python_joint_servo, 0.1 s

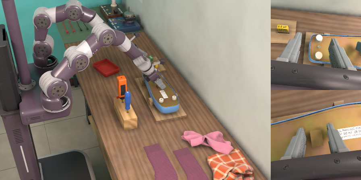R joints -13 51 -4 94 116 -10 76, 638 -91 98, 57 -3 -82, -4 -100 1, 46. L joints -12 8 57 74 19 -12 165, 614 91 165, 79 -9 -61, -11 -99 1, 58. Torso joints 647. Base. Camera 5 -1496 1206, 26 76 -60, 95 -32 1
right.servo_j([-0.230, 0.891, -0.062, 1.638, 2.021, -0.182, 1.327])
right.gripper.move(0.046)
left.servo_j([-0.204, 0.133, 1.001, 1.289, 0.339, -0.211, 2.873])
left.gripper.move(0.058)
torso.move(0.647)
base.move(0.000, 0.000, 0.000)

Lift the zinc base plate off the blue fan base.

right.servo_j([-0.232, 0.899, -0.070, 1.635, 2.045, -0.185, 1.305])
right.gripper.move(0.006)
